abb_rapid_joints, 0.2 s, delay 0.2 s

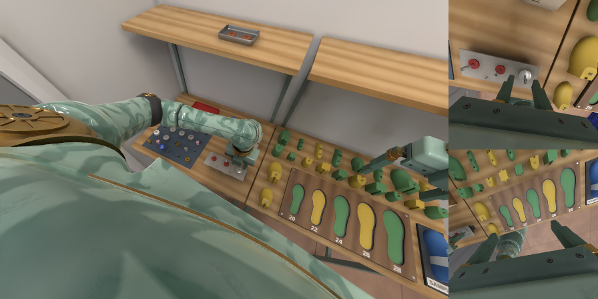R joints 97 55 -93 117 127 -108 96, 405 -243 292, 0 0 -100, 0 -100 0, 110. L joints 52 35 -81 113 87 -108 116, 344 123 83, 1 0 -100, 11 -99 0, 37. Torso joints 436. Base. Head 32 59. Camera 94 36 632, 43 27 -86, 54 -84 0
T_ROB_R: MoveAbsJ [97.4,55.2,-93.4,116.7,126.8,-108.1,96.1], vmax, fine, tool0;
T_ROB_R: g_MoveTo 110.0;
T_ROB_L: MoveAbsJ [51.7,34.7,-80.6,112.8,87.3,-107.7,116.4], vmax, fine, tool0;
T_ROB_L: g_MoveTo 37.4;
Set_torso [435.8];
Set_base [0.0,0.0,0.0];
Set_head [32.5,59.3];

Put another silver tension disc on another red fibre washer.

T_ROB_R: MoveAbsJ [97.4,55.3,-93.3,116.7,126.8,-108.1,96.0], vmax, fine, tool0;
T_ROB_L: MoveAbsJ [50.8,47.6,-76.8,116.1,88.4,-102.7,105.1], vmax, fine, tool0;
T_ROB_L: g_MoveTo 41.4;
Set_base [0.1,0.0,0.0];
